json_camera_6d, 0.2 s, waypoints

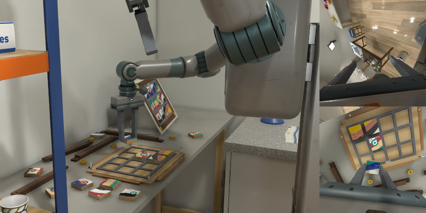R -124 117 1527, -1 97 24, -76 15 -63, 49. L -32 -159 759, 22 79 -57, 19 54 82, 128. Base. Camera 539, 1 -97 -23
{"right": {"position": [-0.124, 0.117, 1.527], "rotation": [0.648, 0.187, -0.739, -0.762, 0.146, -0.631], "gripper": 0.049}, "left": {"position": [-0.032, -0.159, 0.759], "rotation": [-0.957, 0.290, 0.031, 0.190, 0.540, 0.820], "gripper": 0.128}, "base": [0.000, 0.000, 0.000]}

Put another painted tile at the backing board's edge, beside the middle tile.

{"right": {"position": [-0.123, 0.141, 1.490], "rotation": [0.898, 0.106, -0.428, -0.440, 0.208, -0.873], "gripper": 0.039}, "left": {"position": [-0.031, -0.159, 0.759], "rotation": [-0.957, 0.289, 0.032, 0.190, 0.540, 0.820], "gripper": 0.128}, "base": [0.000, 0.000, 0.000]}
